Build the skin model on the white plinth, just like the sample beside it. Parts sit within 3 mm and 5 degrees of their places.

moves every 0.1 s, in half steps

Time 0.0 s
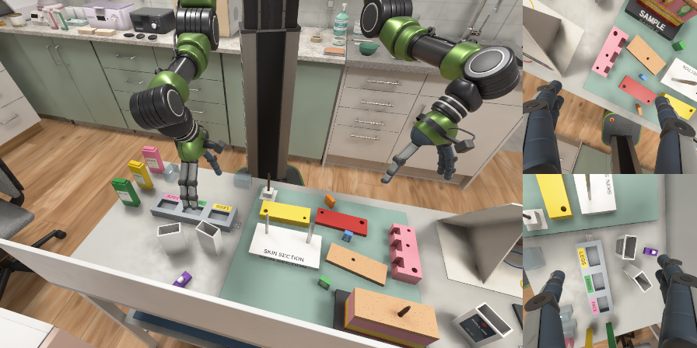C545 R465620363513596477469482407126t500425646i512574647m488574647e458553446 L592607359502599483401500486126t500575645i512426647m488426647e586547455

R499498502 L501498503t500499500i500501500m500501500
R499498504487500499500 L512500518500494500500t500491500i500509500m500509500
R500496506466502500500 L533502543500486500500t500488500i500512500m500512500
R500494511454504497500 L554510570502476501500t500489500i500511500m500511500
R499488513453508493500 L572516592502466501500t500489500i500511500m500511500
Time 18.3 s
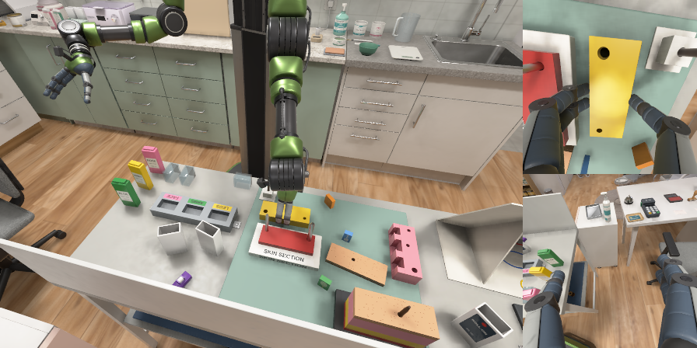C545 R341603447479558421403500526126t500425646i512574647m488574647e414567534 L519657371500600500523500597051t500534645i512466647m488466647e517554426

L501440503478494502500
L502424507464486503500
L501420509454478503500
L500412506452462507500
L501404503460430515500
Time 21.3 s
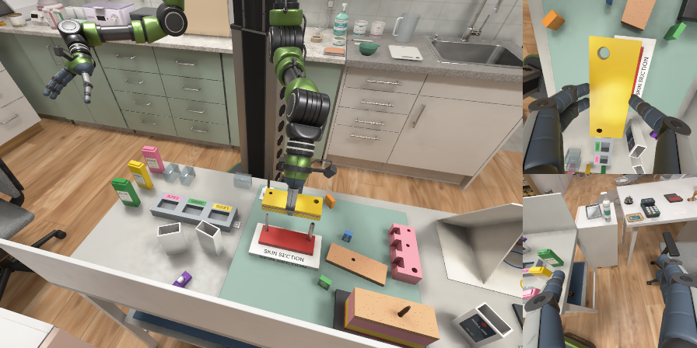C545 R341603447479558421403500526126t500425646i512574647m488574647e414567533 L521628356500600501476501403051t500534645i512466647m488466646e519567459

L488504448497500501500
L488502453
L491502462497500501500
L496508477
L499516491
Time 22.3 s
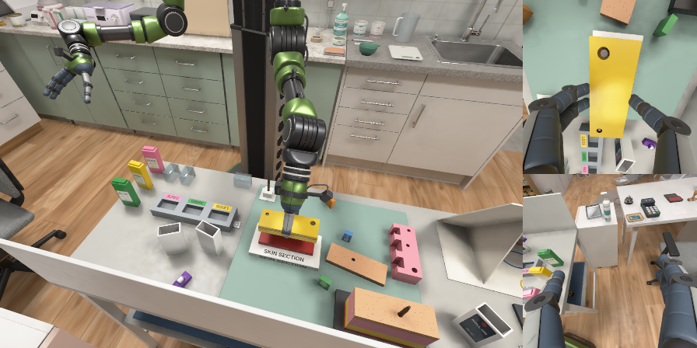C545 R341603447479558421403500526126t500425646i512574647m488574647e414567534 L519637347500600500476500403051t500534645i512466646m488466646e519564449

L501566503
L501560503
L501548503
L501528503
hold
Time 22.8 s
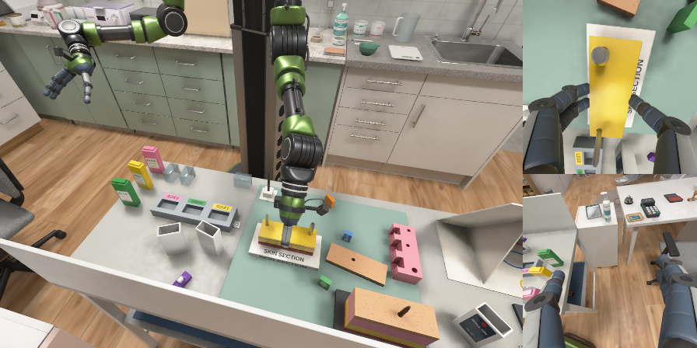C545 R342603447479558421403500526126t500425646i512574647m488574647e414567534 L519649347500600500476500403051t500534645i512466646m488466646e519563445

hold
hold
L499498502t500488498i500510499m500510499
L499500502t500496500i500503500m500503500
Lt500501500i500499500m500499500
L501496503t500502500i500498500m500498500
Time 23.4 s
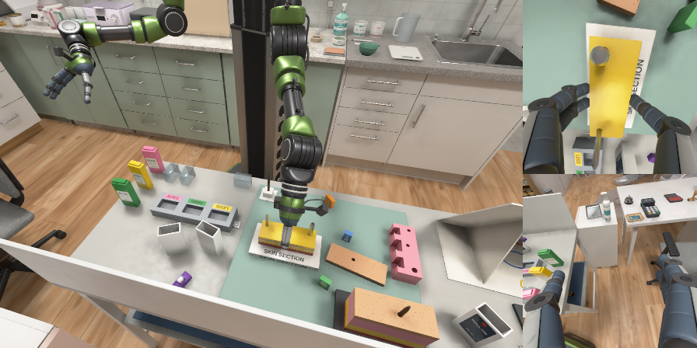C545 R342603447479558421403500526126t500425646i512574647m488574647e414567534 L519649347500600500476500403054t500536645i512465647m488465647e519563445

L502480505499504497500t500503500i500497500m500497500
L506464511498510495500t500504500i500496500m500496500
L518460526494528487500t500512500i500489500m500489500
L530468544491546479500t500512500i500489500m500488500
L537480555487560473500
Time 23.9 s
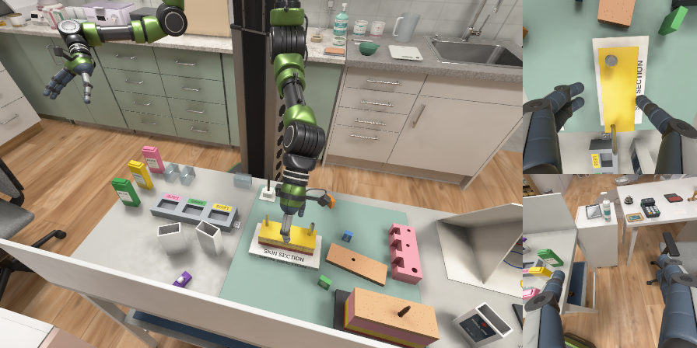C545 R341603447479558421403500526126t500425646i512574647m488574647e414567534 L522643351508600495458499409076t500547645i512454647m488454647e519565452

L538486556484568470500
L537490553479570471500
L536492551477570472500i500499500
L536496551473570475500
L536496551470572478500
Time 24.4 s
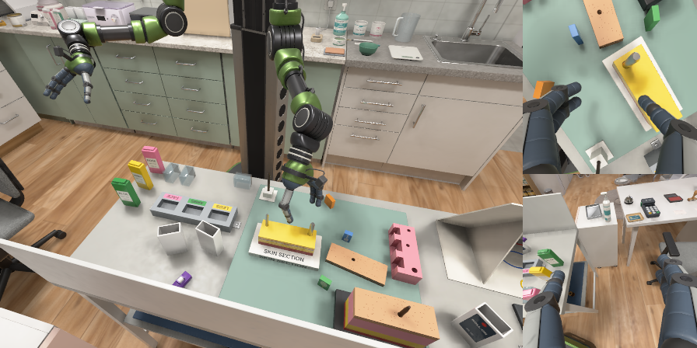C545 R341603447479558421403500526126t500425646i512574647m488574647e414567533 L530642362520594472419500442081t500550645i512452647m488451647e519568469

L537496549469572481500
L537496549465572484500
L539496548464572488500
L541498550464572493500
L544498552463570496500
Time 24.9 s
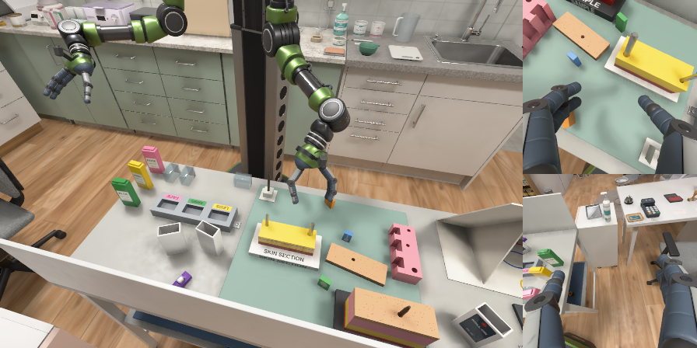C545 R341603447479558421403500526126t500425646i512574647m488574647e414567533 L538641372505581442400500491081t500550645i512452647m488451647e516568479

L546498554464568499500
L543498549469558503500
L536498544475546503500
L525498529486530503500
hold
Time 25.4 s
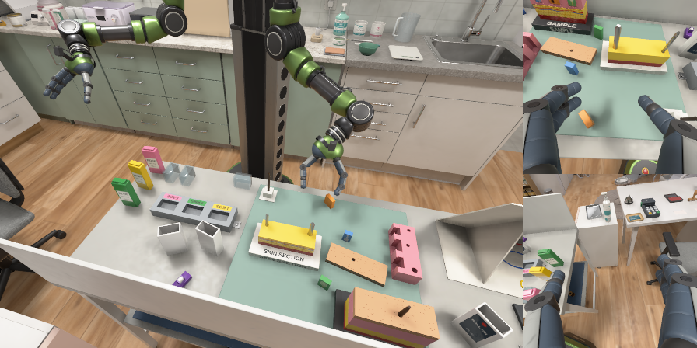C545 R342603447479558421403500526126t500425646i512574647m488574647e414567533 L545640380480568430404500527081t500550645i512452647m488451647e520568474

hold
hold
hold
B500503500
B499511500
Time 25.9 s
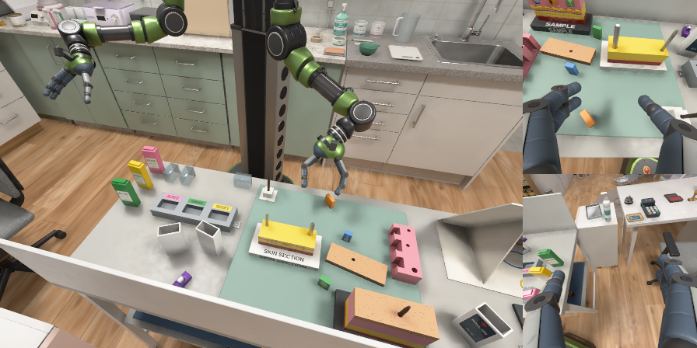C545 R342603447479558421403500526126t500425646i512574647m488574647e414567533 L545640380479568430404500528081t500550645i512452647m488451647e521568473

B497523500
B496535500
B495545500
B494552500
B494557501
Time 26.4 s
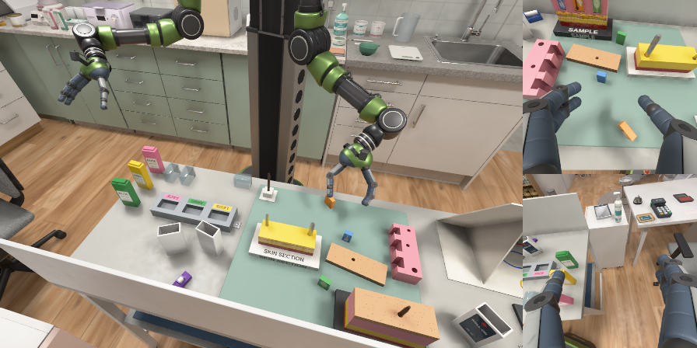C545 R362603436479558421403500526126t500425646i512574647m488574647e432567524 L566641369479568430404500528081t500550645i512452647m488451647e538568463

B494560501
B494559500
B494556500
B494551500
B495544500
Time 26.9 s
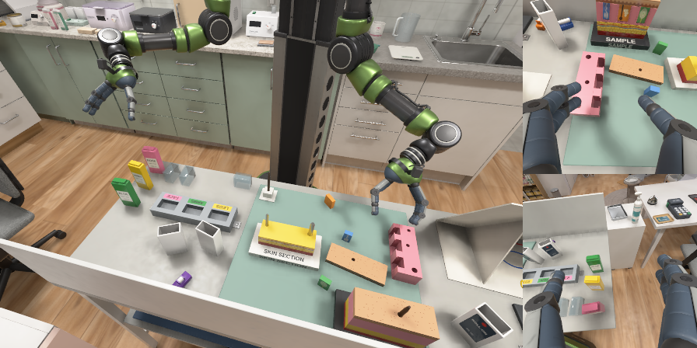C545 R389603421479558421403500526126t500425646i512574647m488574647e459567509 L593641355479569430404500528081t500550645i512452647m488451647e565568449

B496534500
B498523500
B499511500
hold
hold
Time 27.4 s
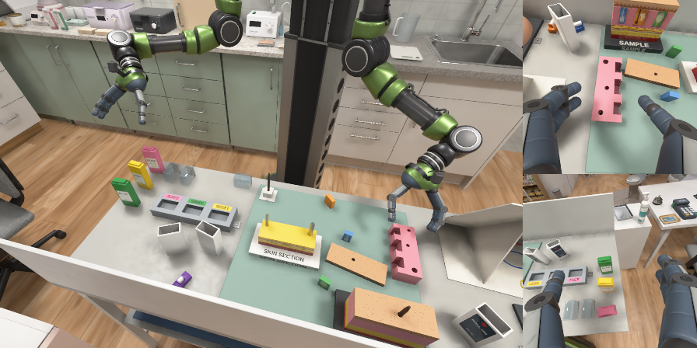C545 R396603417479558421403500526126t500425646i512574647m488574647e468567503 L600641351479569430404500528081t500550645i512452647m488451647e575568444

hold
hold
hold
hold
hold
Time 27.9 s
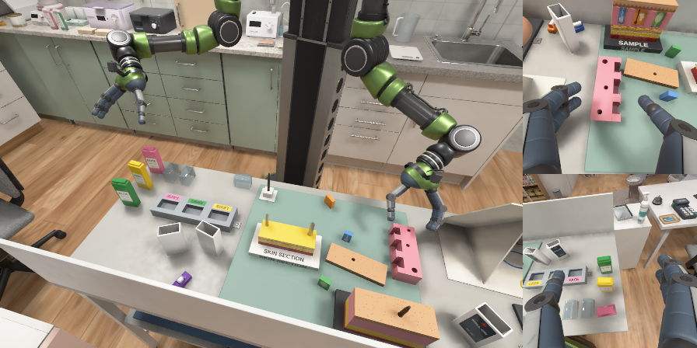C545 R396603417479558421403500526126t500425646i512574647m488574647e468567503 L600641351479568430404500528081t500550645i512452647m488451647e575568443

hold
hold
L496516494t500495500i500504500m500504500
L496538483
L498556478t500495500i500504500m500504500
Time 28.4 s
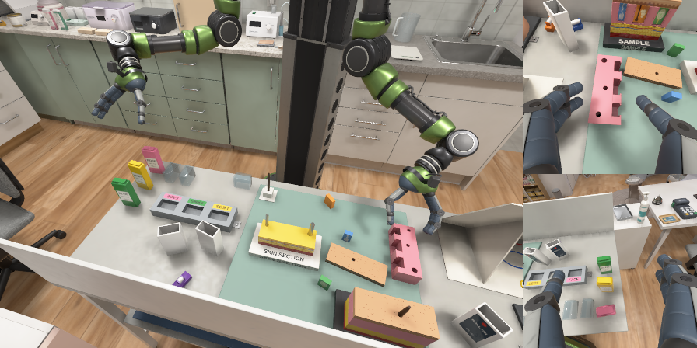C545 R396603417479558421403500526126t500425646i512574647m488574647e468567503 L599644349479568430404500528074t500546645i512455647m488454647e576568442

L500564478t500499500i500500499m500501500
L499564487t500495500i500504500m500504500
L498556495t500498500i500502500m500503500
L499536502498498499500t500494500i500504500m500504500
Lt500501500i500501500m500501500
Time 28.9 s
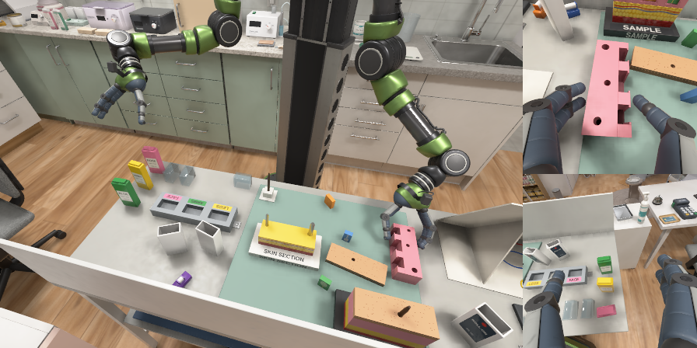C545 R396603417479558421403500526126t500425646i512574647m488574647e468567503 L599656347480568429404500528066t500541645i512458647m488458647e582567434

L500504504
L501500503500500500500
hold
hold
hold
hold
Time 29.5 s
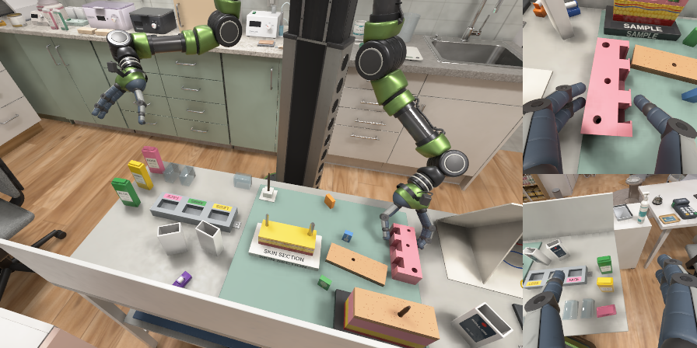C545 R396603417479558421403500526126t500425646i512574647m488574647e468567503 L599656347480568429404500527068t500543645i512458647m488458647e582567434

L499498502t500496500i500504500m500504500
Lt500495500i500505500m500505500
Lt500495500i500505500
Lt500495500i500505500m500505500
Lt500495500i500505500m500505500
Lt500495500i500505500m500505500
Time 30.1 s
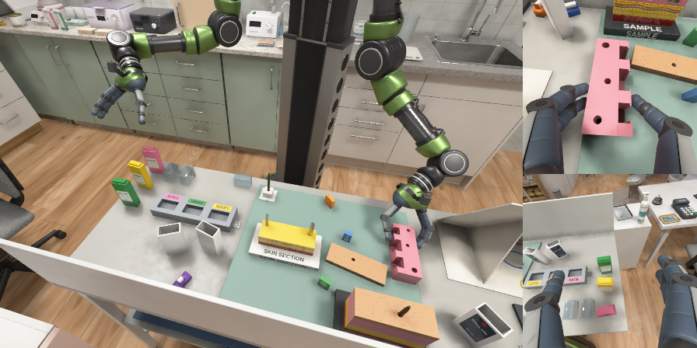C545 R396603417479558421403500526126t500425646i512574647m488574647e468567503 L599656347480568429404500527055t500536645i512464647m488464647e582567434

Lt500495500i500499500m500500499
Lt500497499i500503499m500503499
Lt500491499i500508499m500508499
Lt500486497i500513498m500513498
L501494503500502500500t500485497i500513498m500513498
L502474501499514497500t500484497i500513498m500513498
L502450501492530493500
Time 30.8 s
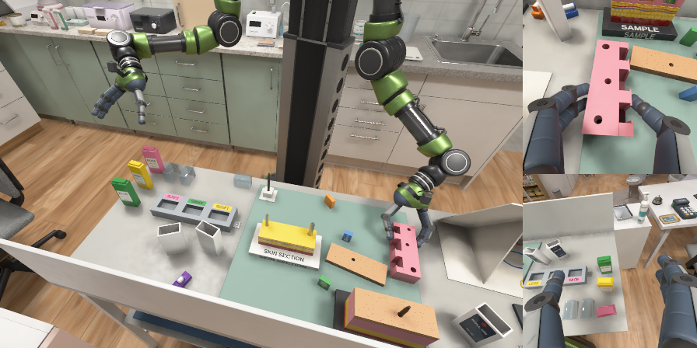C545 R396603417479558421403500526126t500425646i512574647m488574647e468567503 L599654347477568430405501532051t500534645i512466647m488466646e582567434

L500424500479558477500
L495412502467580459500t500485496i500514497
L485408505460592444500
L478412507458596437500
L469416507460600431500
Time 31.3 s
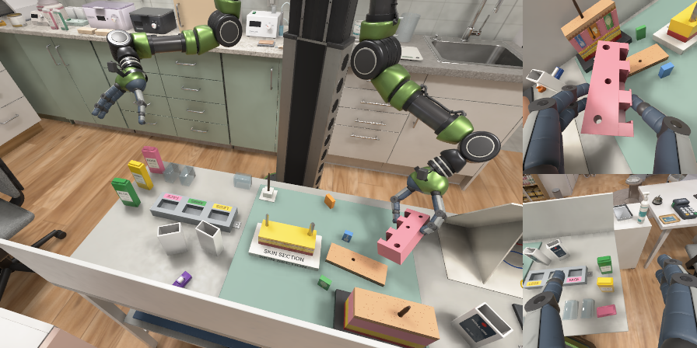C545 R396603417479558421403500526126t500425646i512574647m488574647e468567503 L596638347460563433439536570051t500534645i512466647m488466646e580567436

L464418505465602429500
L455422506472604429500
L448426508480604430500
L437434508487606433500
L430440509495608436500
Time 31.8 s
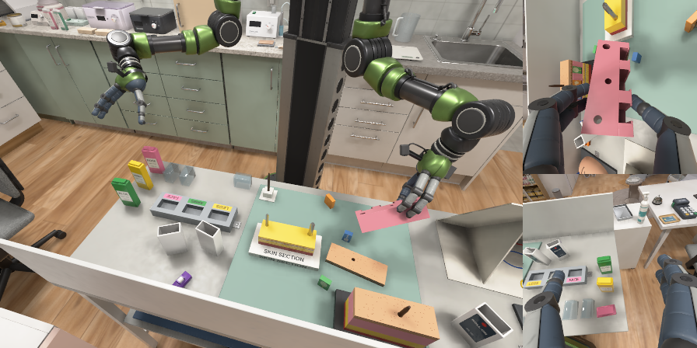C545 R396603417479558421403500526126t500425646i512574647m488574647e468567503 L585621349452578459536560572051t500534645i512466647m488466647e575568440

L421448510502610439500
L417456509507612438500
L415466510512612440500
L412474511518612443500
L412482511525612446500
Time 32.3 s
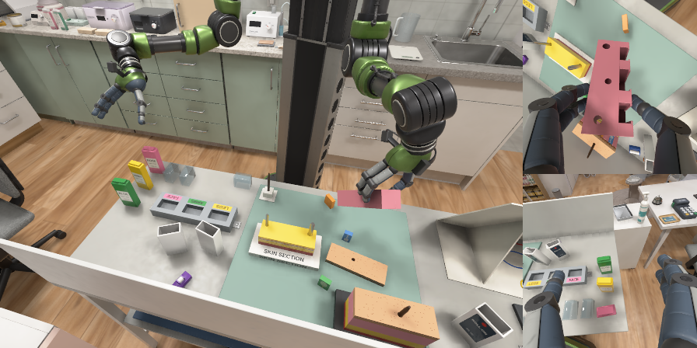C545 R396603417479558421403500526126t500425646i512574647m488574647e468567503 L567614351476597500596524515051t500534645i512466647m488466647e571568435

L410488510534610447500
L412496511540608447500
L414502512546606447500
L416506512550604449500
L418510513551604447500
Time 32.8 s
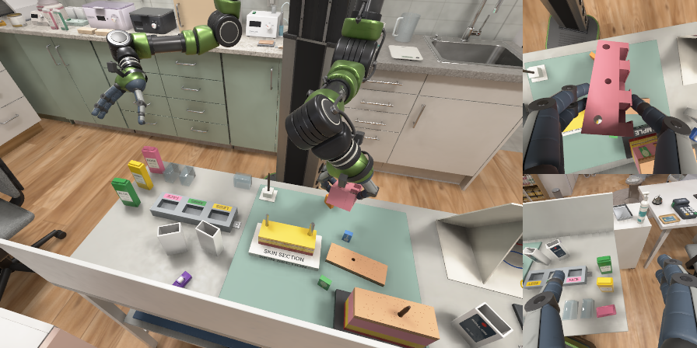C545 R396603417479558421403500526126t500425646i512574647m488574647e468567503 L549614354529591531581495441051t500534645i512466647m488466647e561565424

L414516516547606450500
L413522520541610454500
L407530524529616464500
L406540526518618475500
L413548526509606488500
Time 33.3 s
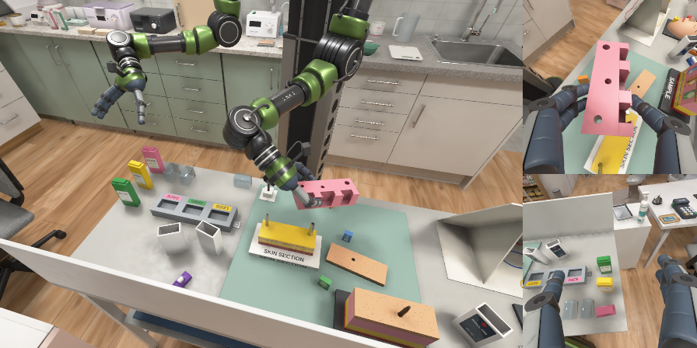C545 R396603417479558421403500526126t500425646i512574647m488574647e468567504 L530620357572569505508499400051t500534645i512466647m488466647e552564427

L429548522503588497500
L456534515500556500500
L480518507499528502500
hold
hold
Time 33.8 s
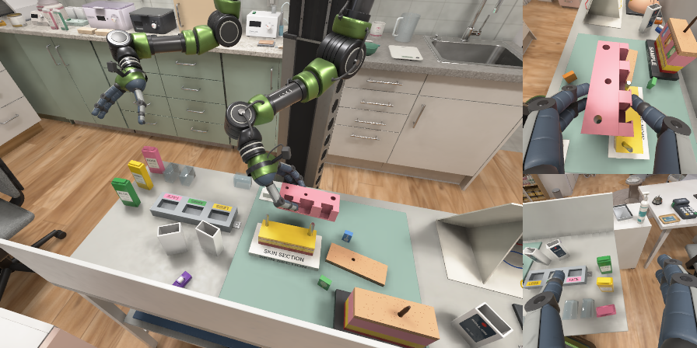C545 R396603417479558421403500526126t500425646i512574647m488574647e468567503 L523626359571568482475500403051t500534645i512466647m488466647e556566435

hold
L504498501
hold
hold
L506498500
hold
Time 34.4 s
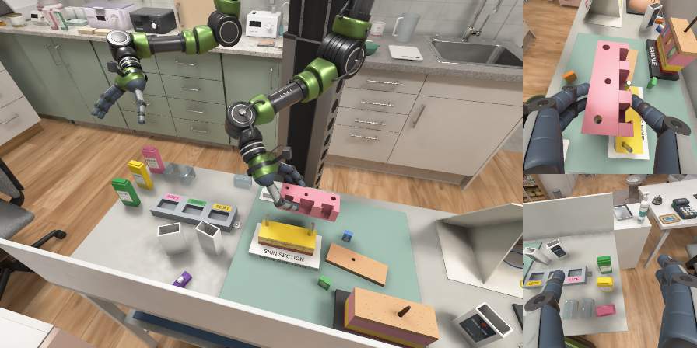C545 R396603417479558421403500526126t500425646i512574647m488574647e468567504 L523626359571568482475500403051t500534645i512466647m488466647e556566435

L504498500501500498500
hold
hold
hold
L485500490
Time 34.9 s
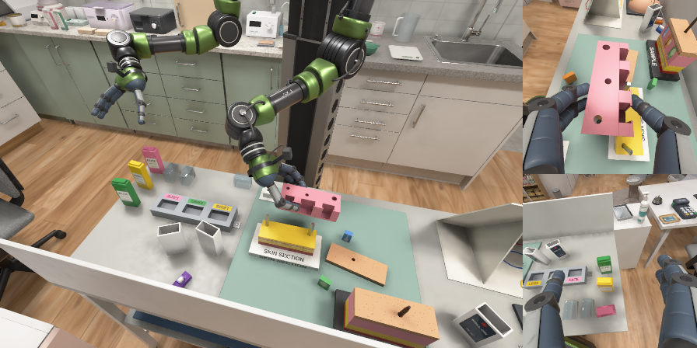C545 R396603417479558421403500526126t500425646i512574647m488574647e468567503 L523626359571568482475500403051t500534645i512466647m488466647e556566435

L468502477501500498500
L451504462503498497500
L446506457504498495500
L448504458
L459504467501500496500
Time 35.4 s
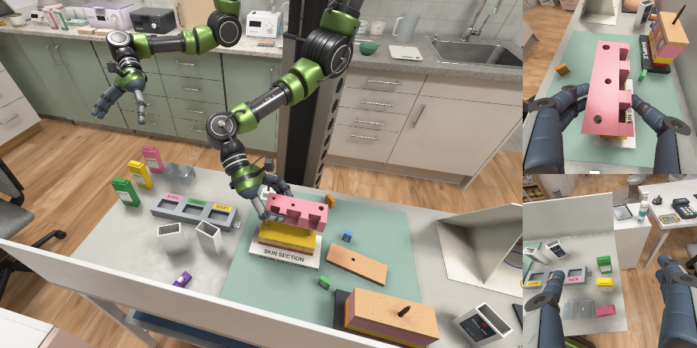C545 R396603417479558421403500526126t500425646i512574647m488574647e468567503 L513627351573566484476503403051t500534645i512466647m488466647e544562426

L475508482
L490516492
L498524499
L502530501
L502540501
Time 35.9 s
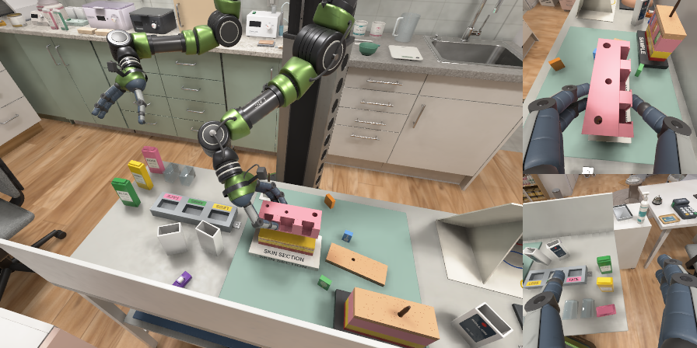C545 R396603417479558421403500526126t500425646i512574647m488574647e468567504 L510632349574566484476503403051t500534645i512466646m488467647e537558421

L504552501502500501500
L503552503
L503544503
L503528503
hold
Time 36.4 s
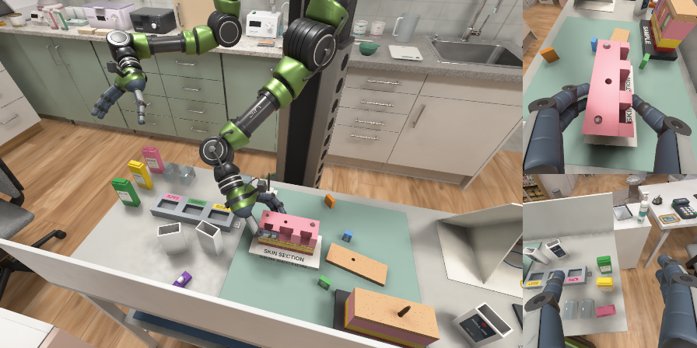C545 R396603417479558421403500526126t500425646i512574647m488574647e468567504 L510641349573566484476503403051t500534645i512466646m488467647e531553416

hold
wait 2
L503500503t500492499i500506499m500506499
Lt500499500i500501500m500500501
Lt500501500i500498500m500498500
L504496501t500503500i500497500m500497500
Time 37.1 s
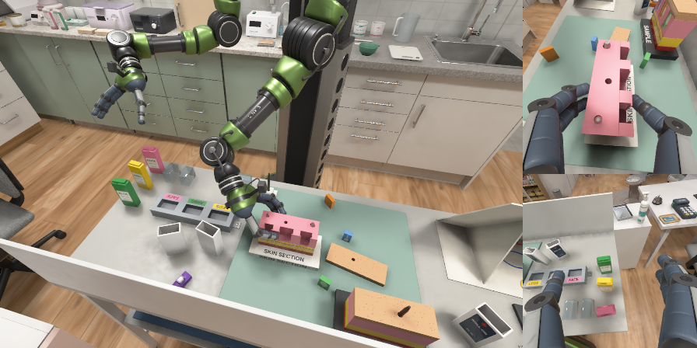C545 R396603417479558421403500526126t500425646i512574647m488574647e468567504 L510642349573566484476503403053t500535645i512465647m488466647e530553416

L504474501t500503500i500496500m500496500
L506448500500496500500t500505500i500495500m500494500
L514428501500472500500t500505500
L526422499503444499500
L544430498504412500500
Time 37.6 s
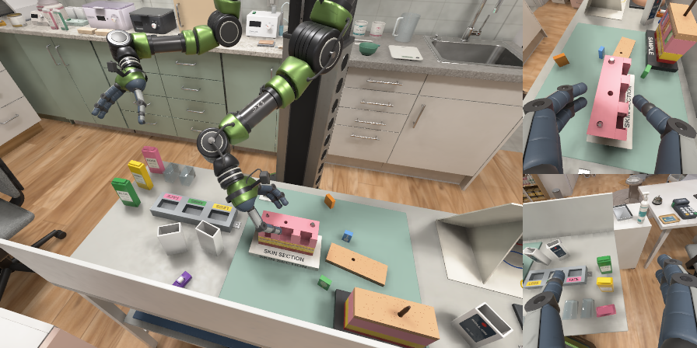C545 R396603417479558421403500526126t500425646i512574647m488574647e468567504 L512632349575566495490504401065t500542645i512460647m488459647e533555417

L559444497506388502500i500499500
L572456498499376513500t500500501
L575466499491374522500
L574474503483384534500
L568480507473396541500
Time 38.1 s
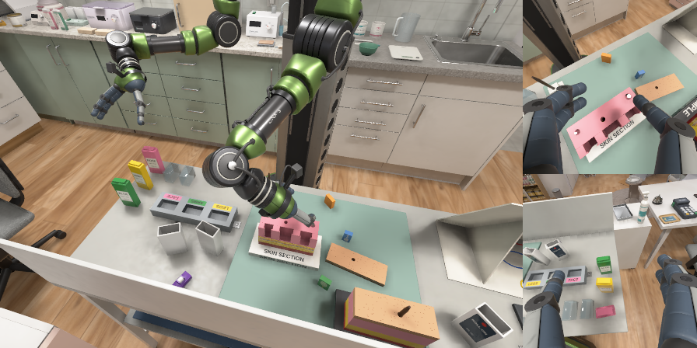C545 R395604417479558421403500526126t500425646i512574647m488574647e468567504 L525624350545575548568507427066t500542646i512459647m488459647e537549401

L564484512464404548500
L564488512457402554500
L564494512458398559500
L566498513459396561500
L568504513467392562500
